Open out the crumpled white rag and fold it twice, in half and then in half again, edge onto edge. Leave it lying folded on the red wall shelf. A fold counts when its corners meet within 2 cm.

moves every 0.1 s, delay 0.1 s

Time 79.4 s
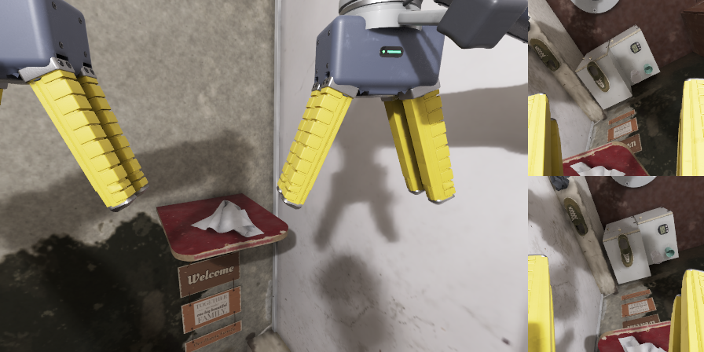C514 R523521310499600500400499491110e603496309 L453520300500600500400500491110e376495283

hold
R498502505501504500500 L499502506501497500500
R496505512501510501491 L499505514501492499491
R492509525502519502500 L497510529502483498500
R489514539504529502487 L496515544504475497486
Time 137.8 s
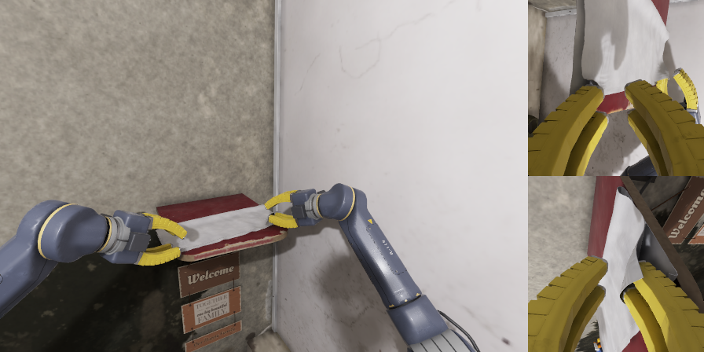C514 R506574434426531560524595481018e579608337 L448574387550547573526412539019e365598302

R518499485 L488499483
R519497483500500501500 L485499484501502499510
R517493479502499503500 L478501490504508496500
R512489476504498505500 L472504499508514492523
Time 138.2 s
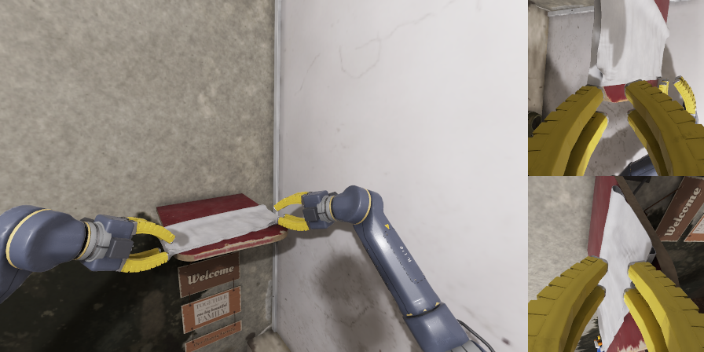C514 R514572427426530561523595481018e586611334 L443574381552545572526411537020e359599296

R507487478504498505500 L468508510511517489500
R505489483503499505500 L469510519513518487512
R503493490502499503500 L474514527513517487500
L481517532511515487500
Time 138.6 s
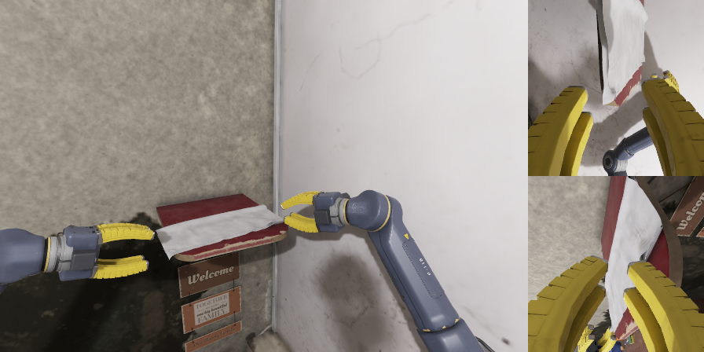C514 R517568419424522561517598486018e591616330 L430577386574525562518403517050e356611285

L488516528508512489500
L492512520506508492500
L496506510504503496500
L499502504
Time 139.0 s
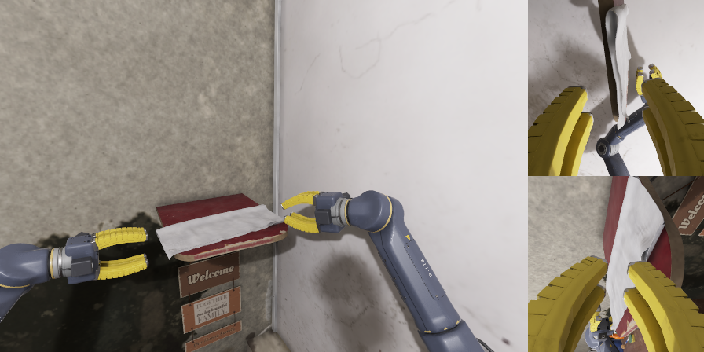C514 R517567418423521560517598487018e591617330 L425583396586507551506400504050e365619290

hold
hold
L502493504496500506482
L504484509492499513460e493465518
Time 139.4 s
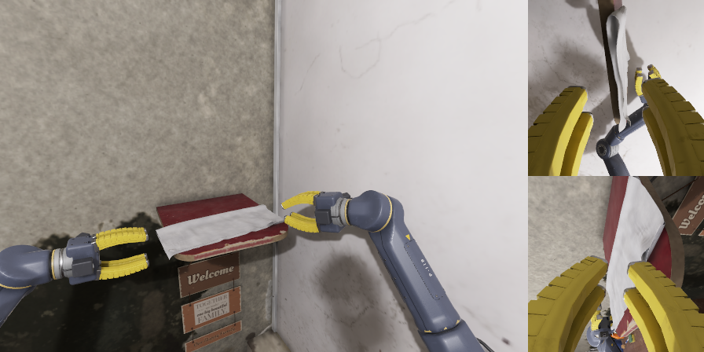C514 R517567418423521560517598487018e591617330 L425583397585508551506400504050e366620290

L508475515488497520460e499451531
L513475520485496523460e509442540
L520481526484496523460
L527491530486496521465
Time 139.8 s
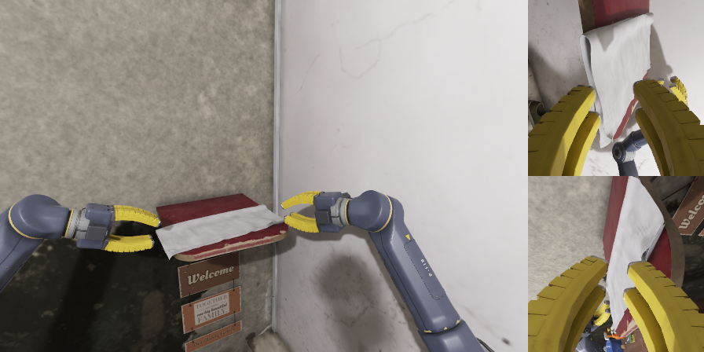C514 R517567418423521560517598487018e591617330 L429574404577540550533408522028e366601302

L532499531488497519500
L532503530489497517500
L524508522492498512500
L514513513495499508500
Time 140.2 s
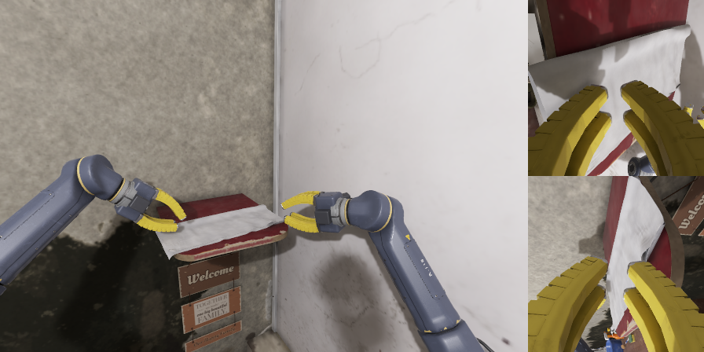C514 R517567418423521560517598487018e591617330 L442573416561566543554425539008e378578318

L506516507
L504513504499500502500
L501509500
R500500499 L497503498
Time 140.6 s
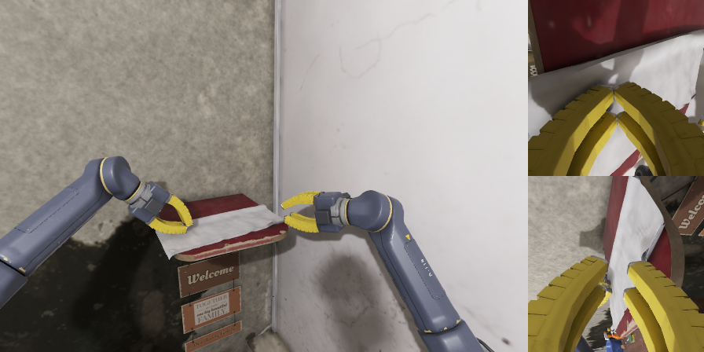C514 R517567418423521560517598487018e591617330 L445579419557571541558430541000e384575322

L493502496
L490502494
L489501493
L490498493500500499500
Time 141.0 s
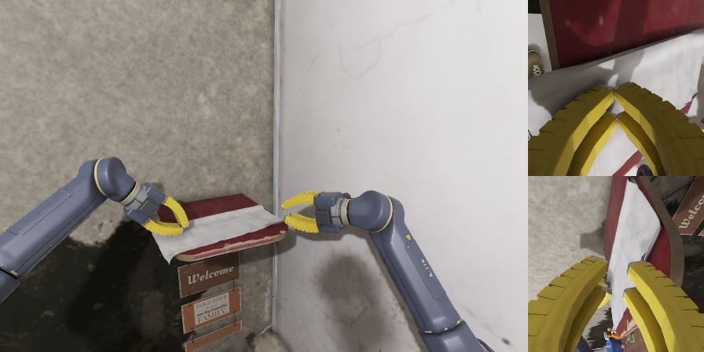C514 R517567418423521560517598487018e591617330 L442579417557571541558430541000e382576321

L491491493502500497500
L490484490503500495523
L485485481506502490500
L478490473510503485540
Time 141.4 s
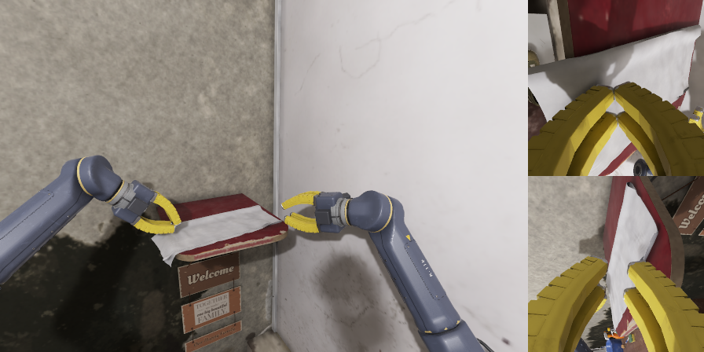C514 R517567418423521560517598487018e591617330 L438574413561566543554425539000e377577317

L472498468513503481540
L472503467515504478540
L478516473516504476540e481564455
L484526481516504475539e489561457
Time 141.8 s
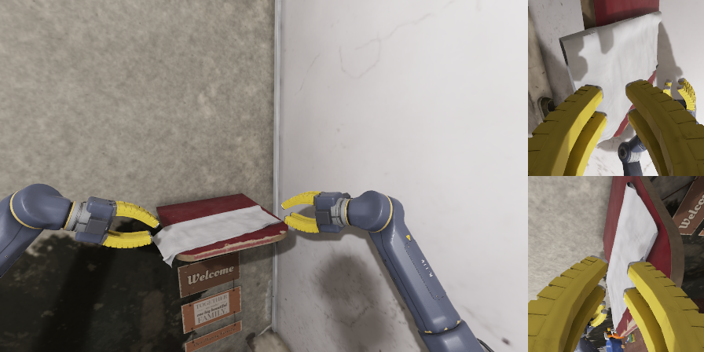C514 R517567418423521560517598487018e591617330 L427574400578538550532408520027e364595303

L491528488513503478500e500553468
L495522493510502483500
L498513497506501491500
hold
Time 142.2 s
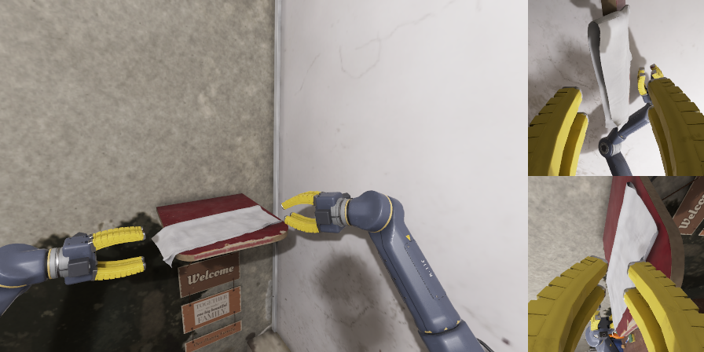C514 R517567418423521560517598487018e591617330 L423584395586507551506400504061e363617289

L500500500500500499500
hold
L501501501
L508500504500499500500
